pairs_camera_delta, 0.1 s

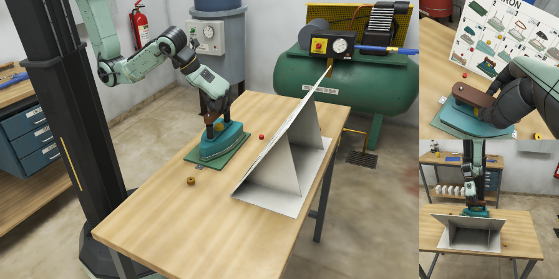R 27 -105 1019, 8 65 76, 86 33 -38, 13, tips 20 34 148, 21 78 150, 8 54 76, -14 51 68. Base. Camera 1433, -7 -84 -54

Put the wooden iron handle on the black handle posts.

position x=+1 y=+10 z=+7 rotation rx=-0.1 ry=+0.1 rz=+0.0 grip=-13 thumb thumb_x=+2 thumb_y=+16 thumb_z=-4 index index_x=+3 index_y=-17 index_z=-5 middle middle_x=+0 middle_y=-1 middle_z=+1 ring ring_x=+0 ring_y=+0 ring_z=+0 | base forward=+0 left=+0 turn_left=+0.0
